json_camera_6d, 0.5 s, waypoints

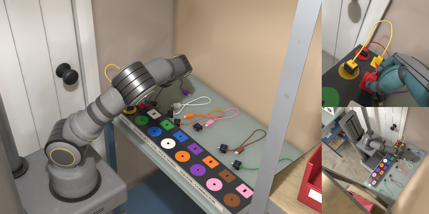R -61 -25 1453, -26 82 51, -57 -55 61, 5, tips 13 28 104, 14 53 106, 6 38 53. Base. Camera 1838, 1 -76 -65
{"arm": {"position": [-0.061, -0.025, 1.453], "rotation": [-0.780, 0.133, -0.611, -0.569, -0.555, 0.607], "gripper": 0.005, "thumb": [0.013, 0.028, 0.104], "index": [0.014, 0.053, 0.106], "middle": [0.006, 0.038, 0.053]}, "base": [0.000, 0.000, 0.000]}

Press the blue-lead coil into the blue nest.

{"arm": {"position": [-0.061, -0.025, 1.453], "rotation": [-0.780, 0.133, -0.611, -0.570, -0.555, 0.606], "gripper": 0.020, "thumb": [0.013, 0.017, 0.104], "index": [0.013, 0.063, 0.105], "middle": [0.006, 0.036, 0.062]}, "base": [0.000, 0.000, 0.000]}
